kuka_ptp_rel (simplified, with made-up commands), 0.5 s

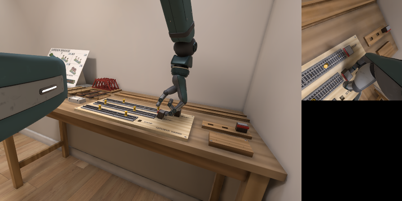R joints -50 50 86 53 63, 364 423 53, -66 4 -75, 72 -25 -65, 19, tips 15 23 125, 15 70 126, 6 43 74. Torso joints 643. Base. Camera 280 -81 226, 6 96 -27, 100 -4 8

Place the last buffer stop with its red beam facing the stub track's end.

PTP_REL {A1 -0.37, A2 -0.27, A3 0.16, A4 0.14, A5 0.08}
GRIP(19.5)
